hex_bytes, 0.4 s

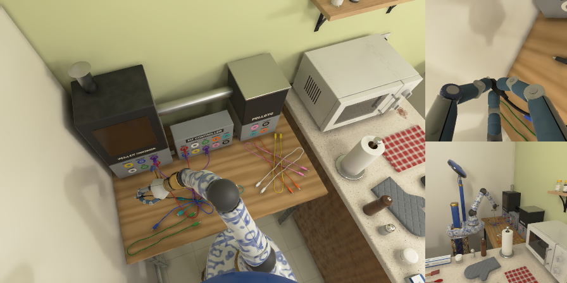R -328 1133 368, -84 53 -13, 52 85 9, 10, tips 0 -16 147, 12 3 146, -11 2 146. Base. Camera 1335, -1 87 49, 100 1 0

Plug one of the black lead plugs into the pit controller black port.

7A44095639947BF7E2FFF800800800800800800800800800800800800
